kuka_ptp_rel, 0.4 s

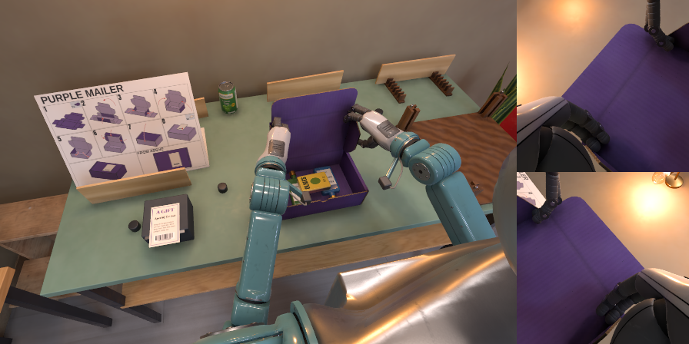R joints 8 6 -16 121 1 -45 -5, 529 -118 994, 66 7 -75, 69 35 64, 52, tips 16 13 124, 21 80 126, 4 80 125. L joints 9 5 -20 120 -5 -45 -1, 529 98 994, 66 -6 -75, -69 34 -64, 52, tips 16 -14 124, 21 -80 125, 4 -81 125. Torso joints 350. Base. Camera 71 215 1517, 58 -9 -81, -19 -98 -4

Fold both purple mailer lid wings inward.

R: PTP_REL {A1 3.00, A2 9.82, A3 -1.52, A4 2.56, A5 9.95, A6 -2.63, A7 1.76}
R: GRIP(52.0)
R: SET_thumb({thumb_x -1.1, thumb_y -0.1, thumb_z 0.6})
L: PTP_REL {A1 3.45, A2 9.13, A3 -1.33, A4 2.49, A5 10.67, A6 -2.71, A7 0.97}
L: GRIP(53.3)
L: SET_middle({middle_x -0.9, middle_y -0.7, middle_z 1.0})
